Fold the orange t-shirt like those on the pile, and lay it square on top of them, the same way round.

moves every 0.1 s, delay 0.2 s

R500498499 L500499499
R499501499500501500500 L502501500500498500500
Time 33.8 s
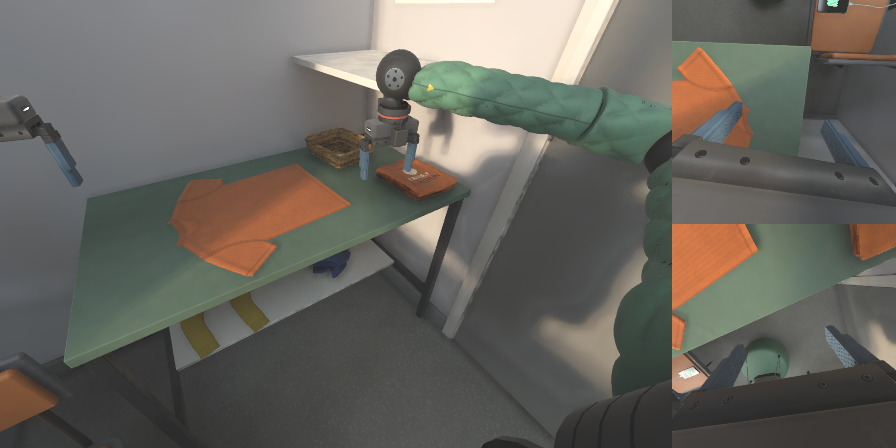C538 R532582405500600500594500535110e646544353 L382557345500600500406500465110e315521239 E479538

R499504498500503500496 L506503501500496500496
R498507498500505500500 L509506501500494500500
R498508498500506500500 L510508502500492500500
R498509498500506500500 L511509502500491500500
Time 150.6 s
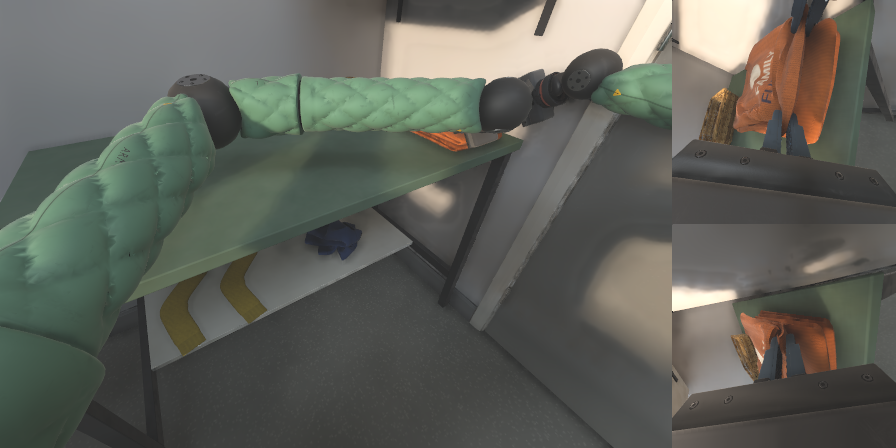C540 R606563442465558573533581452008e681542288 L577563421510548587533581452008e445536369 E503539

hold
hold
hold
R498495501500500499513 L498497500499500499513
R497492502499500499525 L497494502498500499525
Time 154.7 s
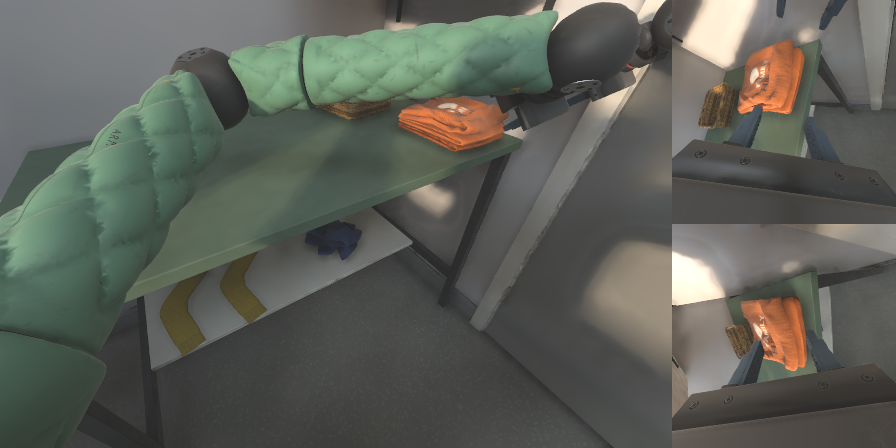C540 R615543413470568566539573443059e689538269 L581542389514556581539573443059e450527367 E503539

R498490493 L496491493
hold
L499499499
hold
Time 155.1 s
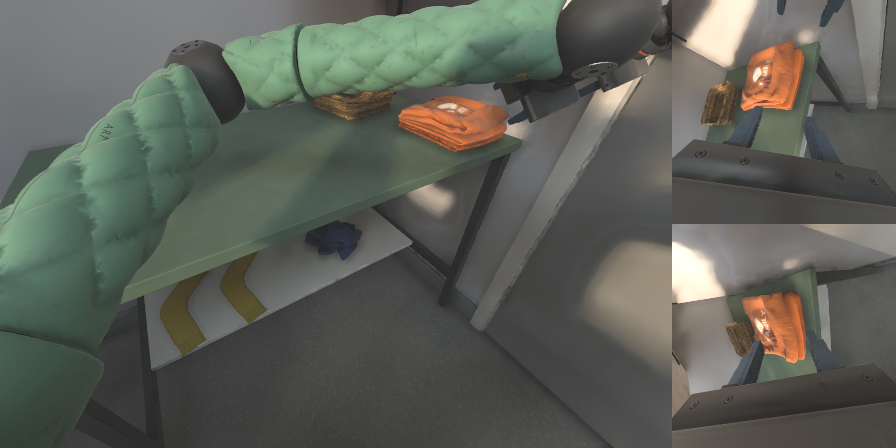C540 R614538409471569566539571442059e689537268 L580538385515557581539572442059e450525367 E503539

hold
hold
R498498499 L498498499
R497498499 L497498499
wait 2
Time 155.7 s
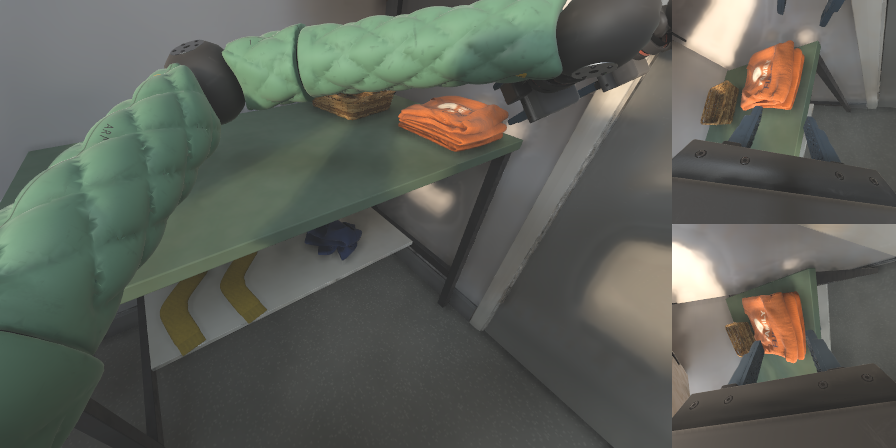C540 R614538409471569566539571442059e689537268 L579538385515557581539572442059e449525367 E503539

hold
R498499503501500501497 L499499503500499500497
R498500507 L500500508501499501500
R498500510501499501500 L500500512502500501493
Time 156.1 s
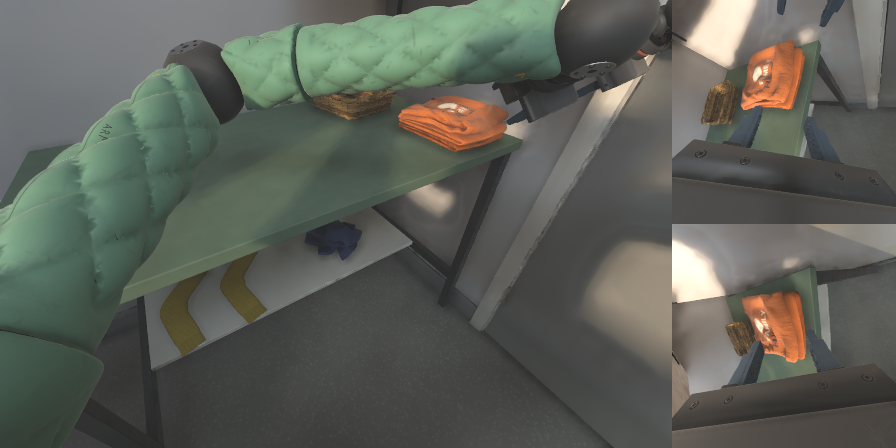C540 R614538410470569566539572442059e689537268 L579538385515557581539572443059e449525367 E503539

R498500512502499501488e496497510 L500500514502500501489
R497500513502500501500e496498511 L500501515501500501500
R497500513502500501494e496501512 L500501515501500501493
R497502515502500501500 L499501517502500501500
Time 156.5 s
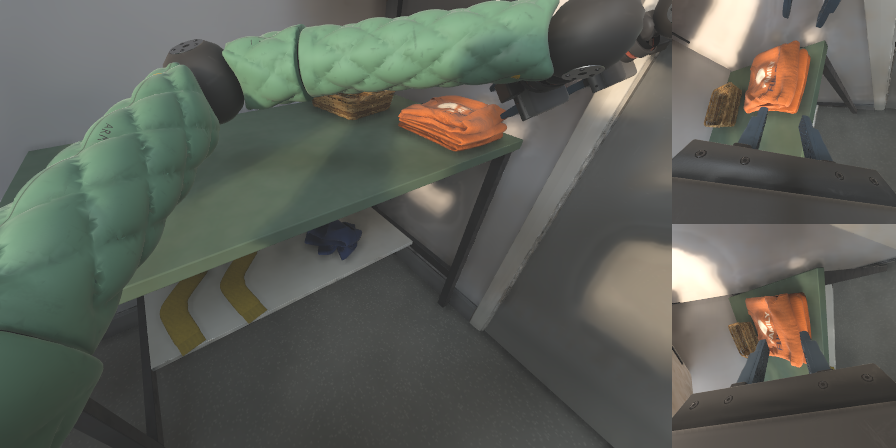C540 R613539415469567567538574444044e688536271 L580539391513555582538574444045e449525366 E503539

R496502516502500501492 L499501518502500501493
R494501517 L498501519502500501500
R495501518501500501494 L498501520502500501493
R495502519502500501500 L497502521501500501500
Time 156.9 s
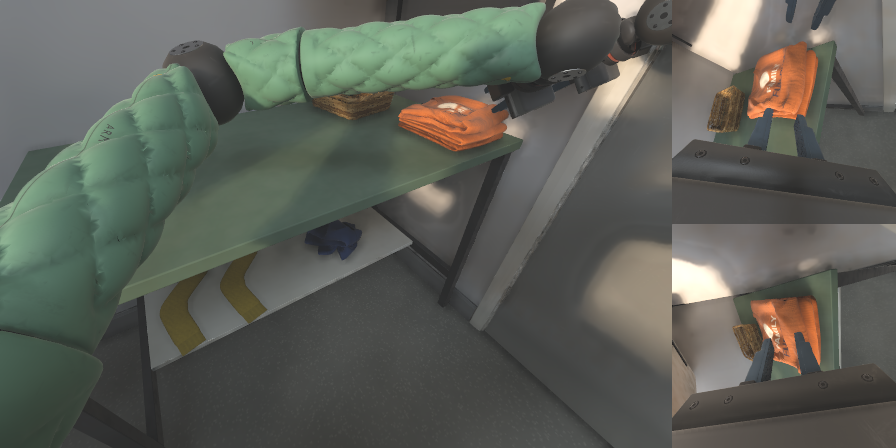C540 R612541422467565568537575446030e686536275 L580540399512554583537575446031e449525367 E503539

R494503519502500501494 L497502522501499501494
R493503519501500501500 L496503521501499501500
R492502521501500501496 L495503522501500501496
R491502521e490497520 L494503522
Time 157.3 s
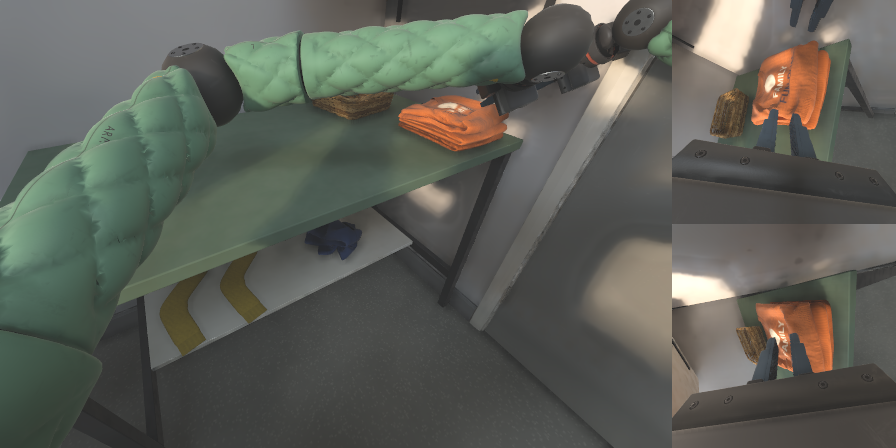C540 R610543430466563570536577447018e684536281 L579542409510553584536577448018e448526367 E503539

R491503521e489497521 L493502523501500500500
R491502521501500500500 L492502522
R491503521 L491503522
R489503521 L490503521
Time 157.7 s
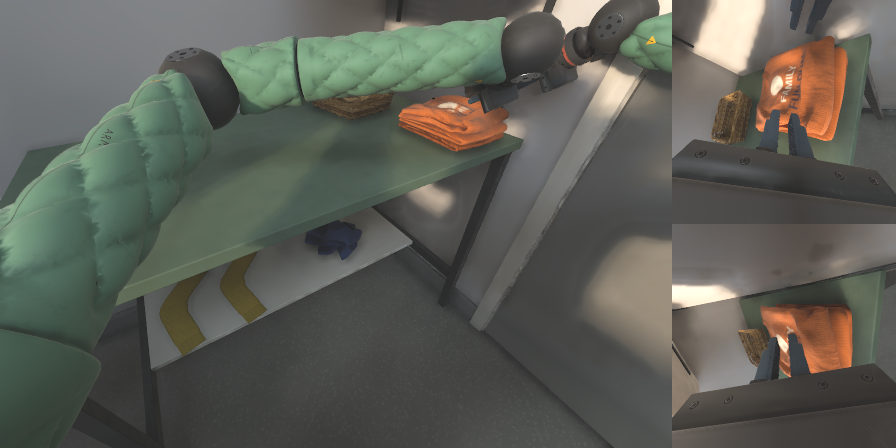C540 R607545440466563570536578448014e680534289 L577544419510552585535578448014e446527367 E503539

R487502522 L487502521
R485502521499500499500 L485502522499500499500
R484503520 L484503521
R483503520499501499500 L483503520498500499500
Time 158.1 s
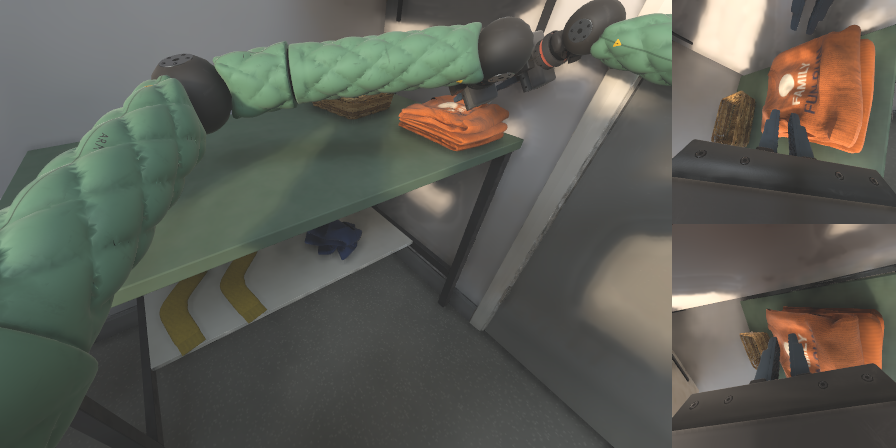C540 R602547450465563570536578448014e675534298 L572546429510552585536578448014e442529367 E503539

R484502519498501498500 L483503519498500498500
R483502517498500498500 L484503517498500498500
R485503516498500498500e481498524 L484503515498500498500
R488503514498500498500e482496521 L487502513498500498500
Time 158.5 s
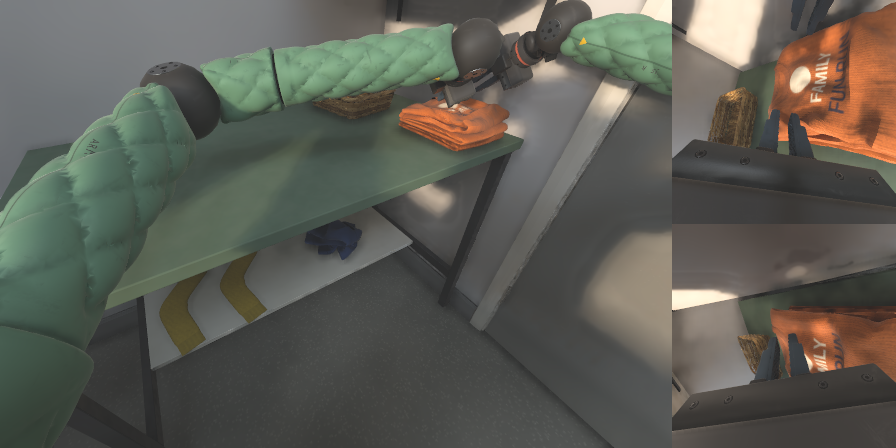C540 R595549459467565568537575446014e668533308 L565548438511554583537575446014e437532368 E503539

R488502511498500498500e482500522 L489503512497500498500
R490504509497500498500e484503519 L491505510497500498500
R492506508497500498500 L492505508497500498500
R494505507497500497500 L493505506497500497500
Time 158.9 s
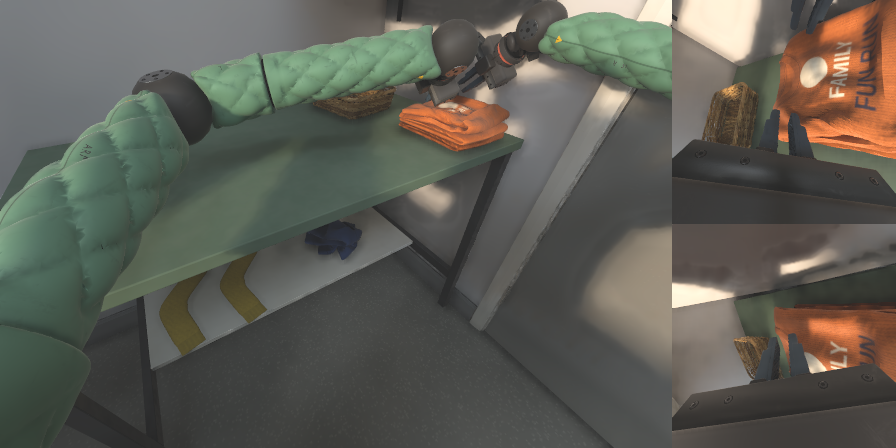C540 R590551465469569566539572443014e662531315 L560551445512558581539572443014e432535368 E503539

R494505505496500497500 L494505505496500497500
R495505504495500496500 L495506505495500497500
R495506503495500496500 L496506504495500496500
R497507502495501496500 L497507502495500496500
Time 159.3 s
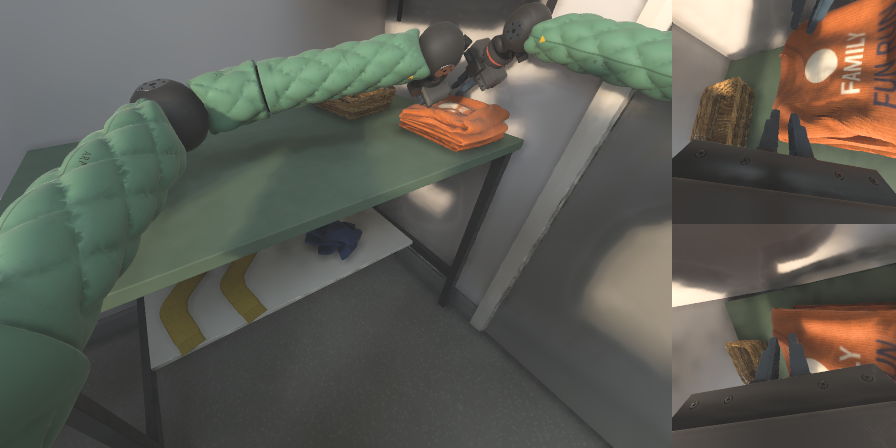C540 R588555468472574561542567439014e657530320 L558554448515562577542567439014e430538368 E503539

R497506502495500496500 L497506501495500496500
R497505501495500497500 L498505501495500497500
R498505500495500497500 L498505501496500497500
R498504500496500497500 L499504500496500497500
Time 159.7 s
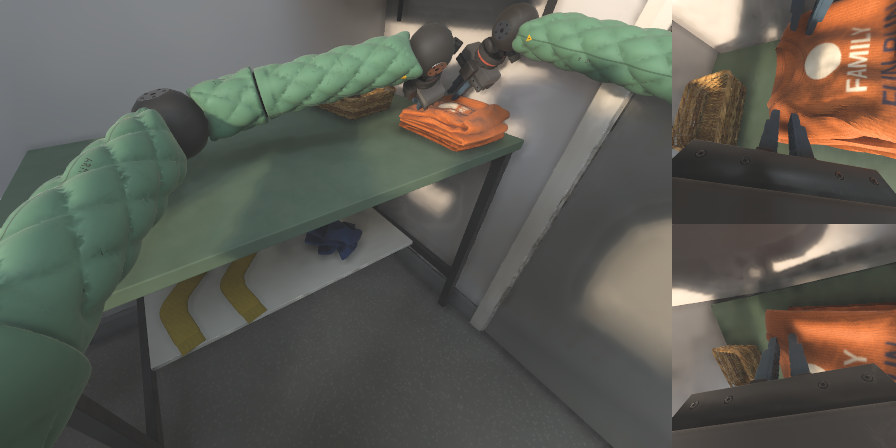C540 R587558470476580555546559434014e653529324 L557558449518567572546559434014e429542368 E503539

R498503500497500497500 L498503500497500497500
L498501499
hold
R500498499
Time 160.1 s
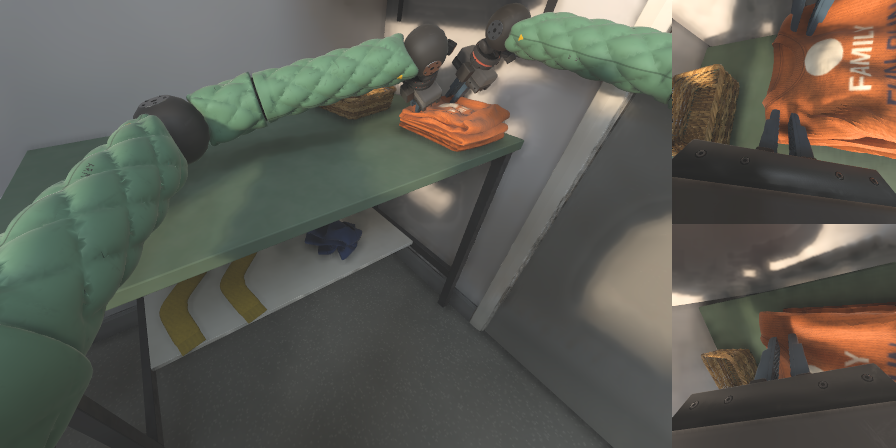C540 R586561470479584551548554431014e649528327 L556560450521569569548554431014e428544368 E503539

hold
hold
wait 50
R499499499 L499500499
R499500499 L499501499
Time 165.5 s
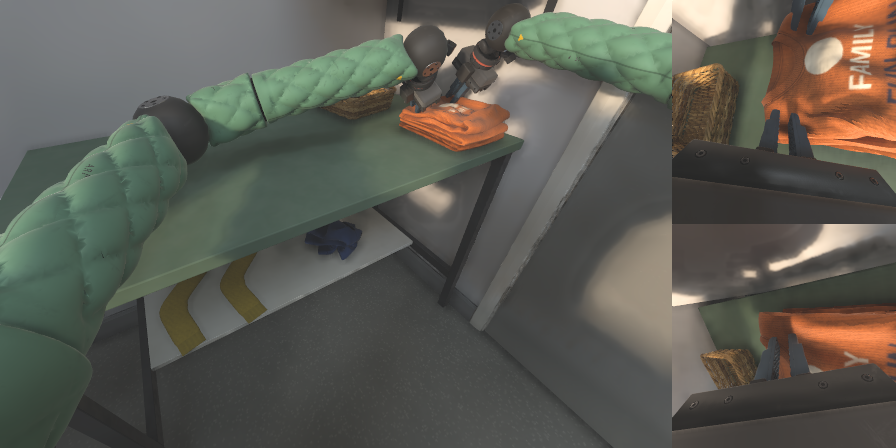C540 R586561470479584551548554431014e649528327 L556560449521569569548554431014e428545368 E503539

R499500499 L499502500
R499500500 L499502500
R498500500
R498500501 L498501501
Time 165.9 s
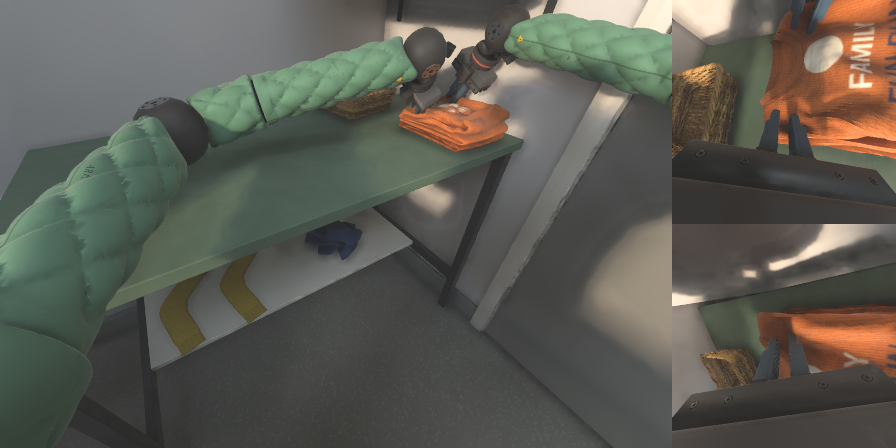C540 R586561470479584551548554431014e649528327 L556561450521569569548554431014e428545369 E503539

R498499501 L497501502
R497499502 L497501503
R496499503 L496501503
R496499503 L496501503
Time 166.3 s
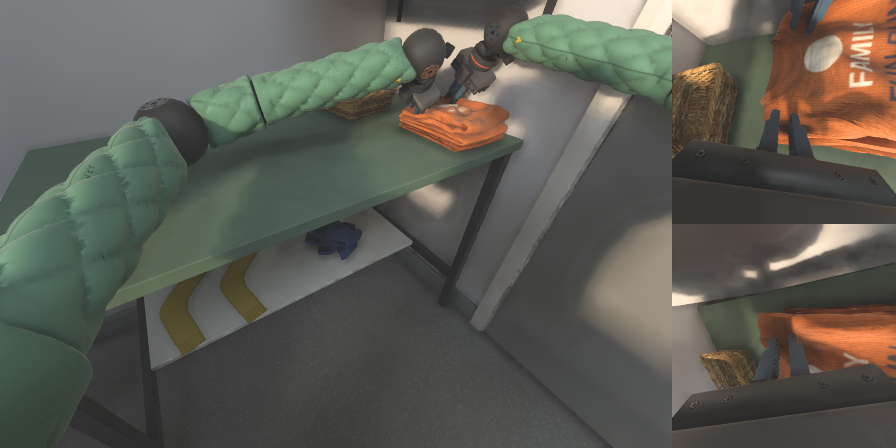C540 R586561471479584551548554431014e649528328 L556561450521569569548554431014e428545369 E503539

R496499503 L496501504
R497499502 L496500504
R497499502 L496501503
R497498502 L496501503
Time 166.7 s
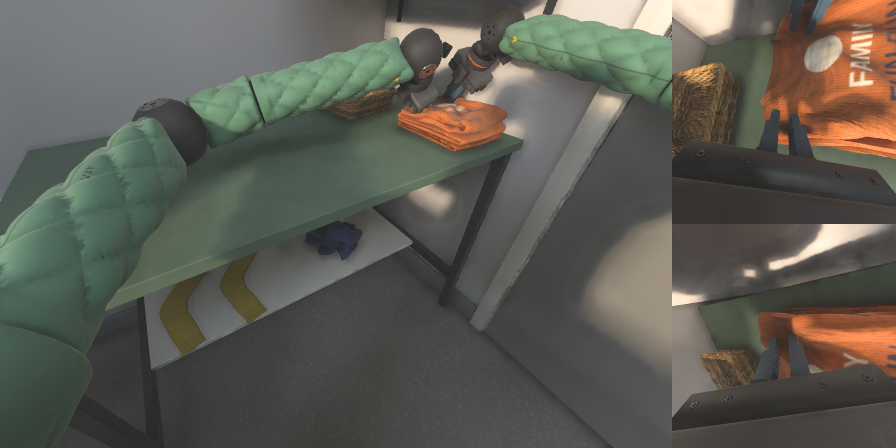C540 R585562473479584551548554431014e647528329 L555561452521569569548554431014e427546369 E503539

R497498502
R498499501 L497501502
hold
hold
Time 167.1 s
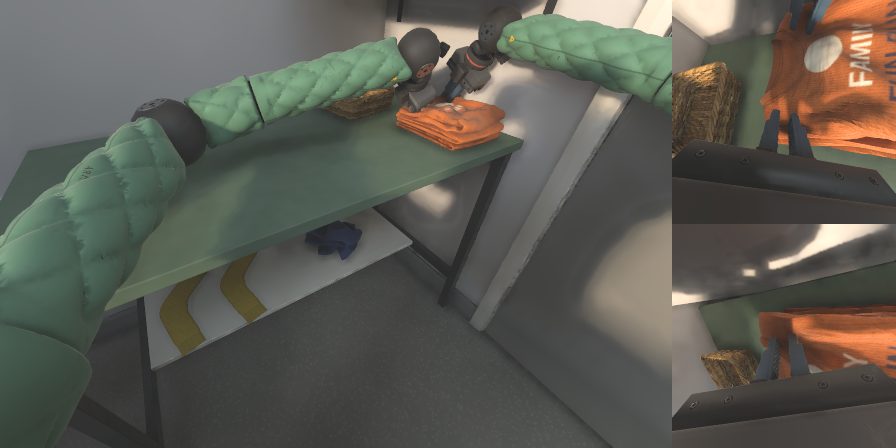C540 R584562474479584551548554431014e646528330 L554561453521569569548554431014e427546369 E503539

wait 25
R499497499 L499499500500500501500
R499495500501500501500 L499497500501500502500
R499494500502500502500 L498495500502500502500
R499493499503500502500 L498493500502500501500
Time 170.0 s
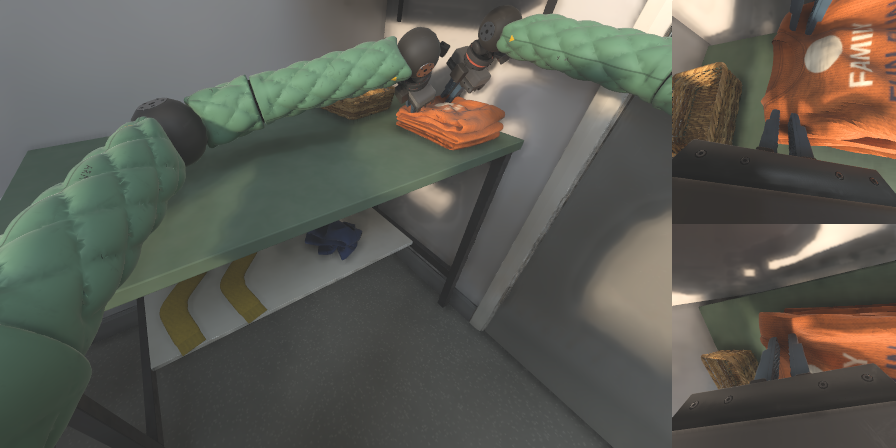C540 R584561474479584551548554431014e646528330 L554561453521569569548554431014e427545369 E503539

R499492498503500501500 L499492500502500501500
R499491498503500501500 L499491499503500502500
R499491499503500502500 L499491498503500502500
R500491499503500502500 L500491498503500502500
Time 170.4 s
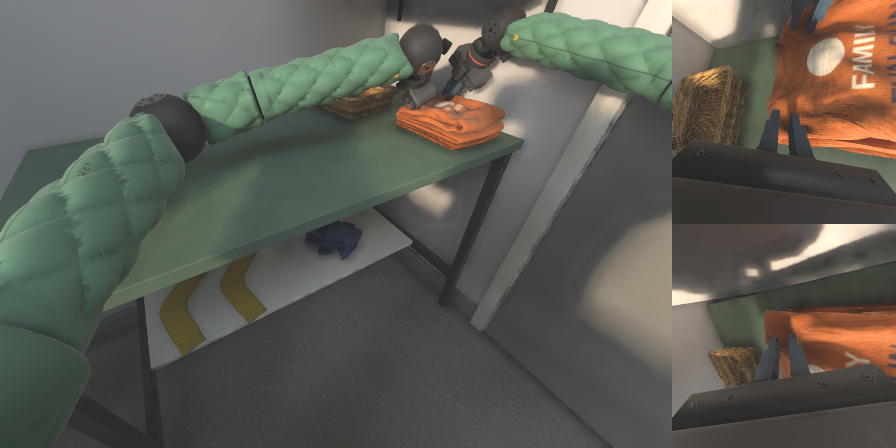C540 R584559474477581554547558433014e648528329 L554559453519568571546558433014e427544368 E503539

R499491498503500502500 L500491498503500502500
R499491498503500502500 L500491498503500502500
R500491497503500502500 L500491498503500502500
R501491497503500502500 L500491497504500502500
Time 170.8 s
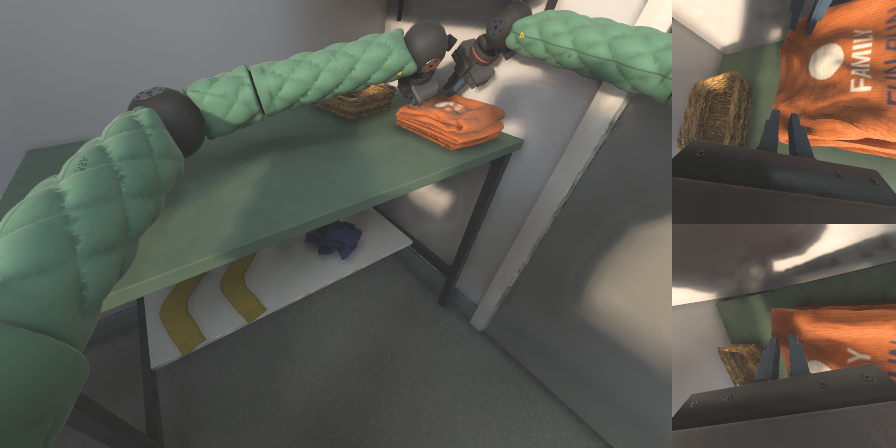C540 R584556473475578557545562436014e649529327 L554555453517565574544562435014e428541368 E503539

R502491496504500503500 L502491496504500502500
R502491494504500503503 L503491495503500502503
R505491491504500503500e507503494 L506491491504500503500
R508490488504500502506e510502490 L509490488504500503506
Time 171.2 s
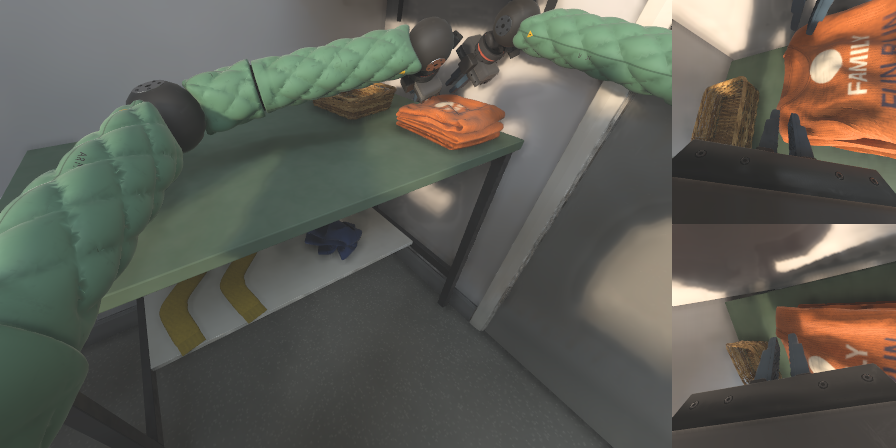C540 R585553472472574561542567439014e652529325 L555552452515561577542567439014e428539368 E503539

R511490483504500502500e514507487 L512490484504500503500
R514491480504500503504 L515490481504500503505
R515491478504500503500 L516492478504500503500
R516492477503500503505 L517492477504500502505
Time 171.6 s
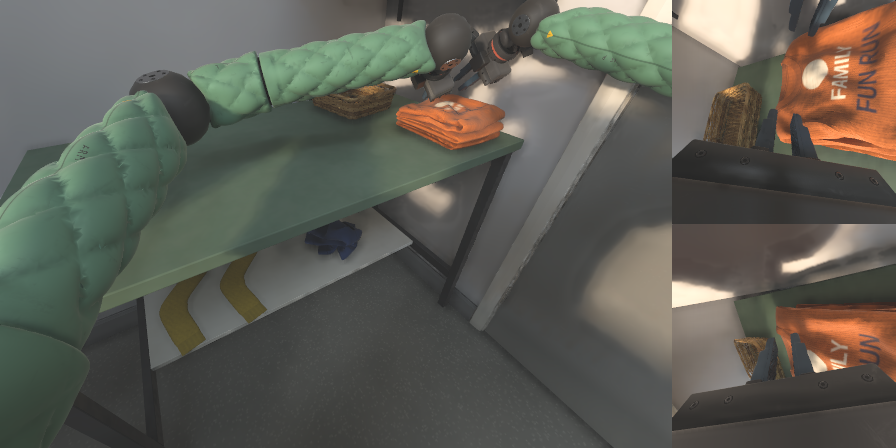C540 R589549467469569566539572443024e659529318 L560549446513557581539572443025e432535368 E503539

R516492476503500502500 L517492475503500502500
R517492474503500502505 L517492474503500502504
R515492474502500502500 L515492474
R515493475501500501504 L514493474502500501504
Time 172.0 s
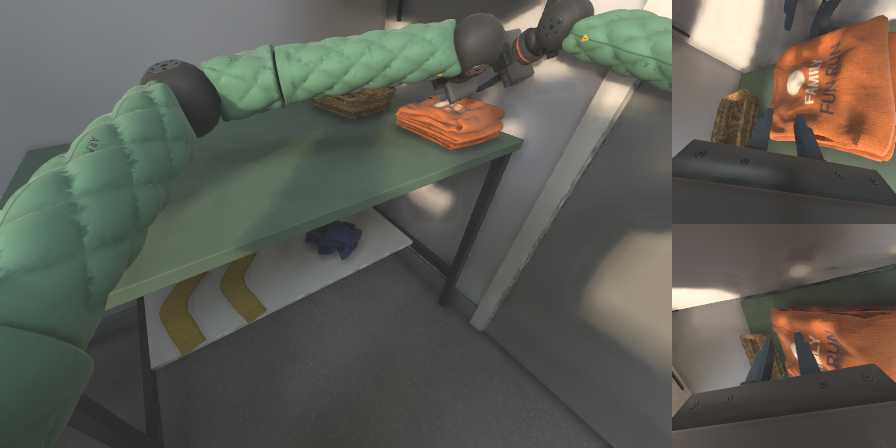C540 R597546457467564569536577447034e668532307 L567546436510553584536577447034e437531368 E503539

R513493476 L510494475
R511493477500499500503 L508494476500500500503
R511494478e510502483 L508494476
R511494479500500500503 L508494476500500500504
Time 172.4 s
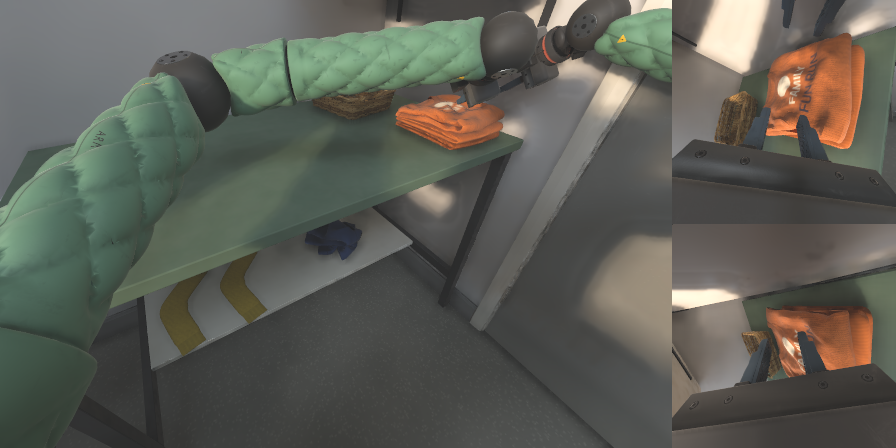C540 R603544446466562570535578448041e675534297 L573544425510551585535578449041e442528367 E503539

R510493479 L507495477
R510494479500500500503 L506495478500499500503
R509495480500500499500 L506495478
R509495480500501499503 L507495478499500500500
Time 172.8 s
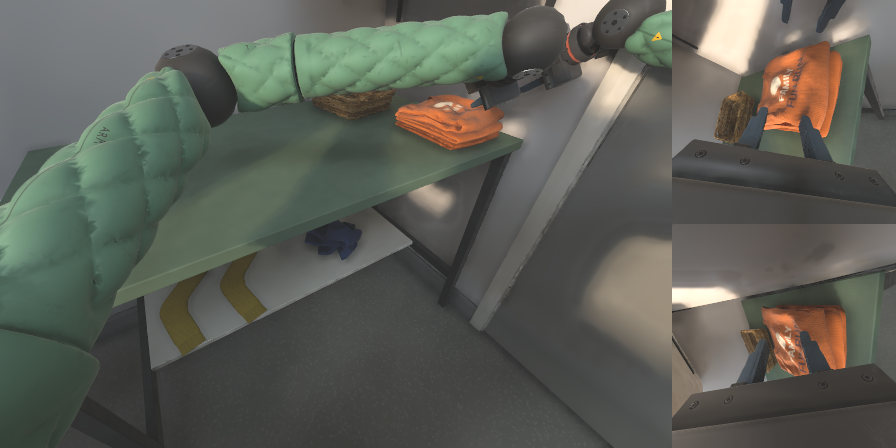C540 R608542437466562571535578448047e680534288 L577542416510551585535578449048e445526367 E503539

R508495481 L506496479
R509495482499500499503 L506496480499500499505
R508496483 L505496481
R507496483 L505496482
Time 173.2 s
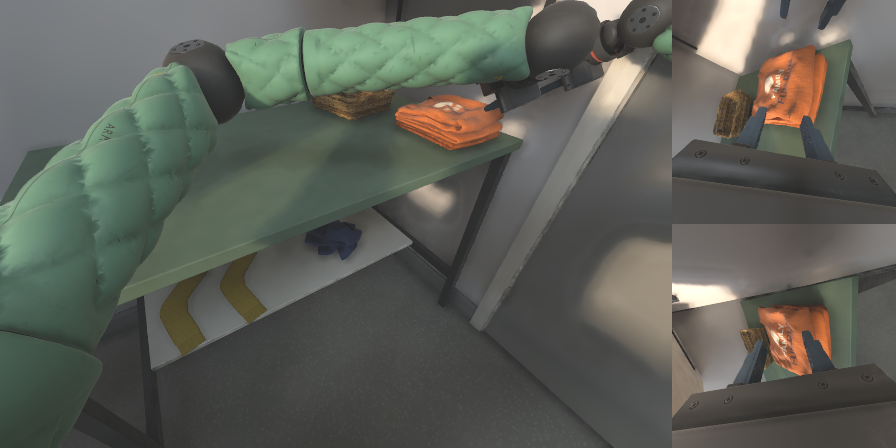C540 R613541429467562571535578448053e684536281 L580540407510552585536578448053e449525366 E503539

R506496483499501499500 L505497482
R506496484499501499504 L504497482499500499504
R505496486 L503497484
R504497487499500499500 L503497486499500499500
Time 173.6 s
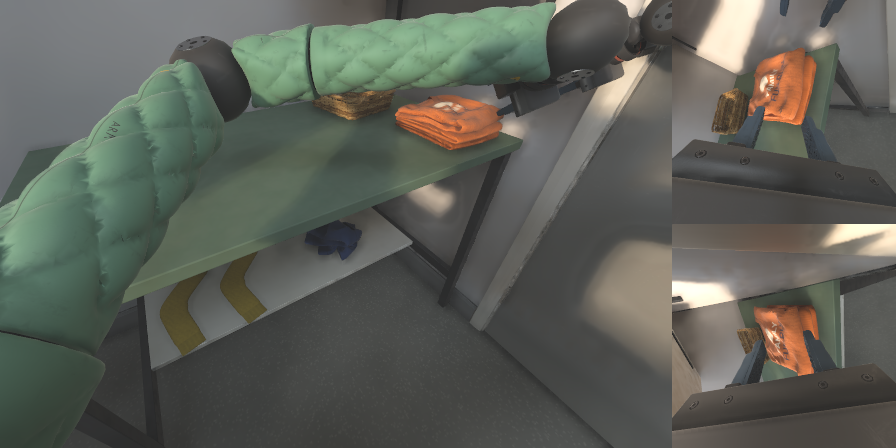C540 R616540422468564570536577447057e686537275 L582540399510553584536577448057e452524366 E503539

R504497488 L503497487
R504497489499500499503 L502498487499500499503
R503498490 L502498488
R502498491500500499500e501499496 L502498490499500500500
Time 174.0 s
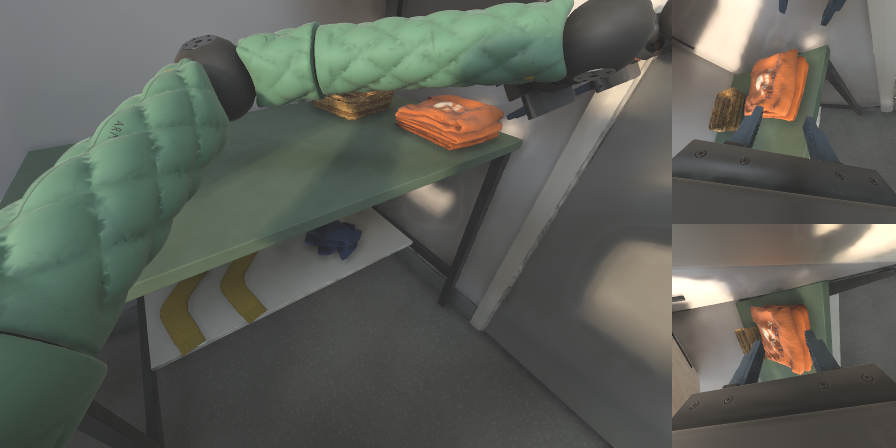C540 R619539417469565570537576446060e688538270 L584539393511554584537576446060e454523366 E503539

R501498494
hold
hold
L499499499
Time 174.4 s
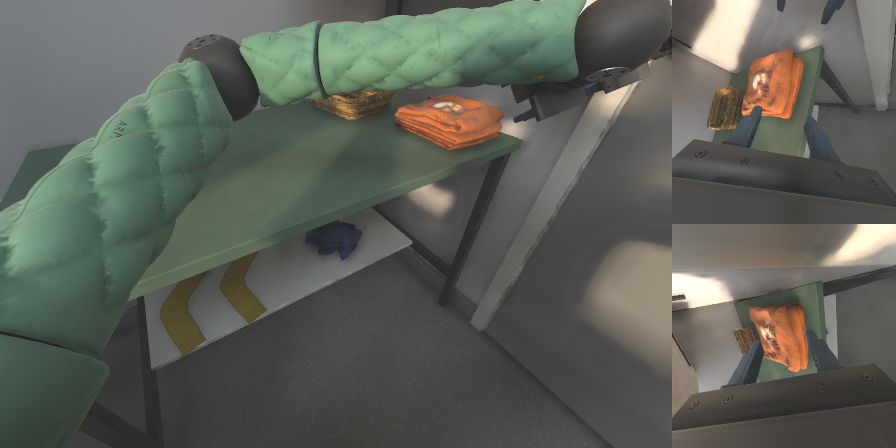C540 R620539414470565570537575446060e689538267 L585539390511555583537575445060e455523366 E503539

hold
hold
hold
hold
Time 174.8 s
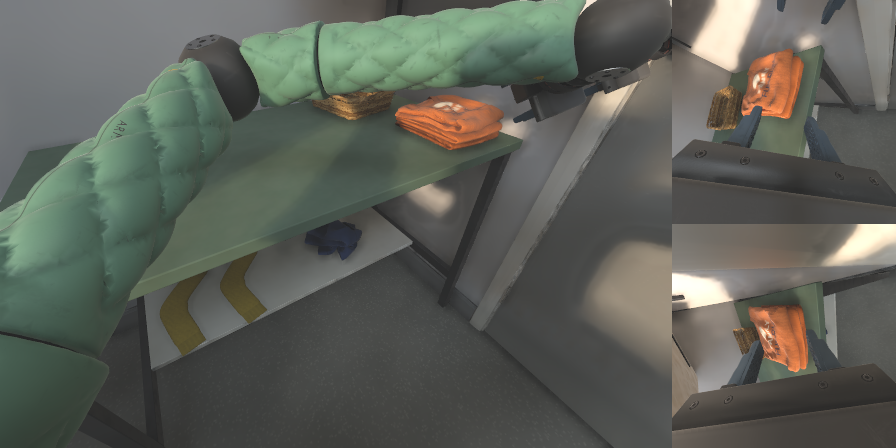C540 R620539414470565569537575446060e689538267 L585539390511555583537575445060e456523366 E503539

hold
hold
hold
hold
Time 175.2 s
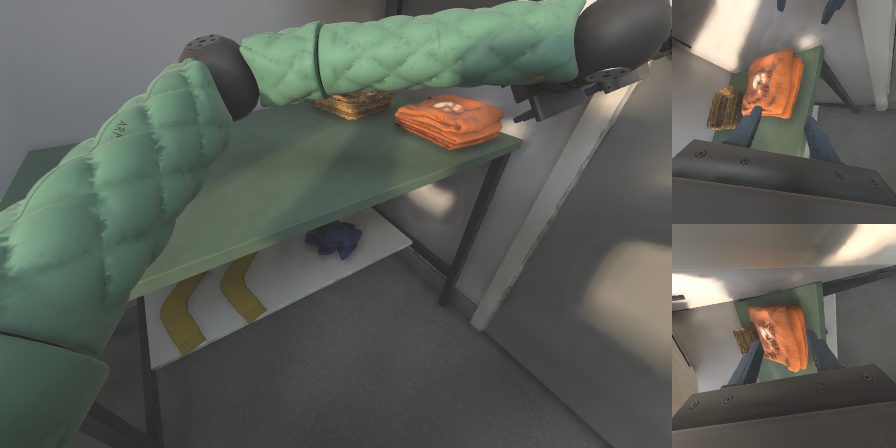C540 R620539414470565569537575446060e689538267 L585539390511555583537575445060e456523366 E503539

hold
hold
hold
hold
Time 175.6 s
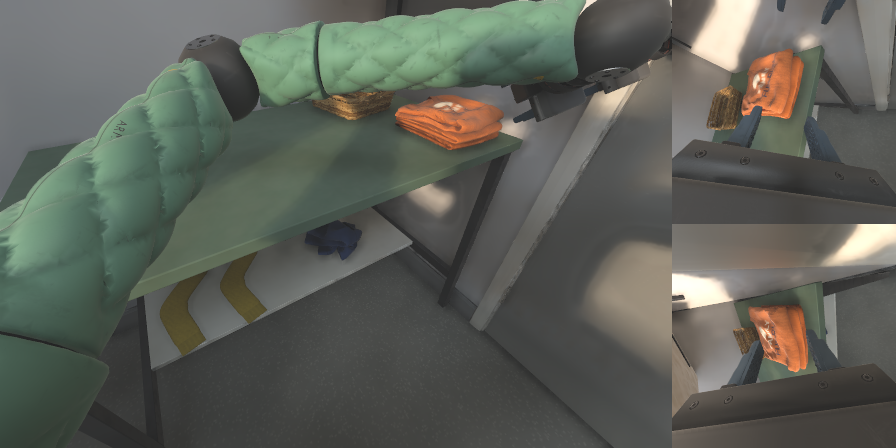C540 R620539414470565569537575446060e689538267 L585539390511555583537575445060e456523366 E503539

done
